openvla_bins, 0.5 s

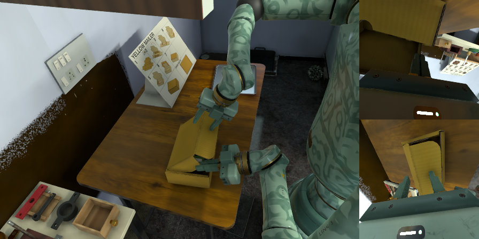R 80 12 769, -34 59 73, 91 39 11, 49. L 64 146 735, -90 15 42, -18 73 -66, 2. Base. Camera 730, -13 -71 -70

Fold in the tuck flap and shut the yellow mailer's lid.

129 122 122 128 128 128 115 128 128 128 128 128 128 0 128 128 128
